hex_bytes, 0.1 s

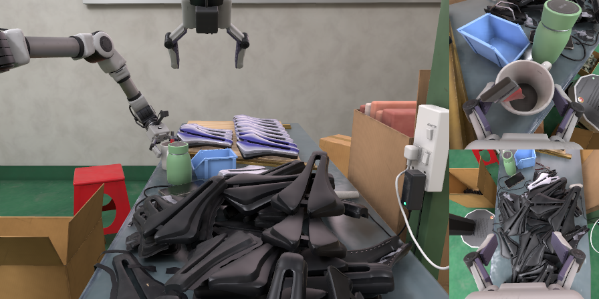R -30 34 651, -3 82 57, 100 0 5, 96. L -198 394 1322, 55 58 -60, -74 0 -68, 96. Camera 453, 0 28 96, 100 0 0

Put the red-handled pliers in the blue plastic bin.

7FF8007FF8008008000008327EC70F800800800000
